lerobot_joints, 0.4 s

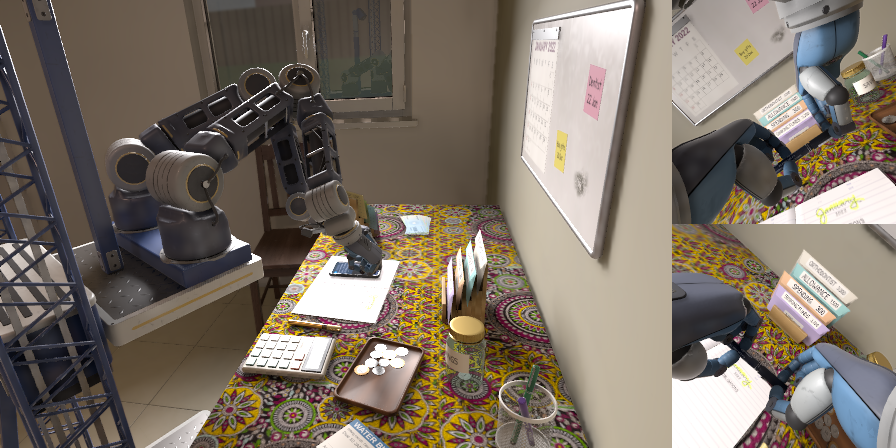R joints -7 64 -59 142 129 60 -88, 487 -353 119, 6 32 -95, 57 -79 -23, 2, tips 14 26 91, 16 45 92, 5 37 53, -9 36 47. L joints -18 63 31 115 -19 -45 -9, 541 -320 122, -1 -49 -87, -57 72 -40, 1, tips 14 -27 90, 16 -43 92, 5 -38 53, -9 -36 47. Torso joints 596. Camera -190 -968 612, 65 67 -37, 70 -72 -7
{"right_j1.pos": -7.4, "right_j2.pos": 64.5, "right_j3.pos": -58.7, "right_j4.pos": 142.3, "right_j5.pos": 128.7, "right_j6.pos": 60.3, "right_j7.pos": -87.9, "right_grip.pos": 3, "right_thumb_x.pos": 14.1, "right_thumb_y.pos": 25.9, "right_thumb_z.pos": 91.0, "right_index_x.pos": 15.7, "right_index_y.pos": 44.5, "right_index_z.pos": 92.2, "right_middle_x.pos": 5.5, "right_middle_y.pos": 37.4, "right_middle_z.pos": 53.4, "right_ring_x.pos": -8.6, "right_ring_y.pos": 36.4, "right_ring_z.pos": 47.2, "left_j1.pos": -18.1, "left_j2.pos": 63.0, "left_j3.pos": 31.0, "left_j4.pos": 115.0, "left_j5.pos": -19.2, "left_j6.pos": -45.1, "left_j7.pos": -8.6, "left_grip.pos": 1, "left_thumb_x.pos": 14.4, "left_thumb_y.pos": -26.6, "left_thumb_z.pos": 90.0, "left_index_x.pos": 16.1, "left_index_y.pos": -43.3, "left_index_z.pos": 91.9, "left_middle_x.pos": 5.5, "left_middle_y.pos": -37.5, "left_middle_z.pos": 53.3, "left_ring_x.pos": -8.6, "left_ring_y.pos": -36.2, "left_ring_z.pos": 47.1, "t1.pos": 595.6}

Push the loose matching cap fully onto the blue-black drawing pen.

{"right_j1.pos": -8.2, "right_j2.pos": 64.2, "right_j3.pos": -58.5, "right_j4.pos": 142.1, "right_j5.pos": 128.8, "right_j6.pos": 59.6, "right_j7.pos": -87.2, "right_grip.pos": 0, "right_thumb_x.pos": 17.2, "right_thumb_y.pos": 46.0, "right_thumb_z.pos": 78.0, "right_index_x.pos": 19.7, "right_index_y.pos": 25.6, "right_index_z.pos": 78.3, "right_middle_x.pos": 5.4, "right_middle_y.pos": 37.4, "right_middle_z.pos": 53.3, "right_ring_x.pos": -8.6, "right_ring_y.pos": 35.7, "right_ring_z.pos": 48.0, "left_j1.pos": -17.4, "left_j2.pos": 63.9, "left_j3.pos": 33.0, "left_j4.pos": 115.2, "left_j5.pos": -17.5, "left_j6.pos": -44.9, "left_j7.pos": -11.3, "left_grip.pos": 0, "left_thumb_x.pos": 17.9, "left_thumb_y.pos": -45.7, "left_thumb_z.pos": 79.0, "left_index_x.pos": 20.9, "left_index_y.pos": -25.2, "left_index_z.pos": 76.8, "left_middle_x.pos": 5.4, "left_middle_y.pos": -37.6, "left_middle_z.pos": 54.0, "left_ring_x.pos": -8.6, "left_ring_y.pos": -36.2, "left_ring_z.pos": 47.0, "t1.pos": 595.8}
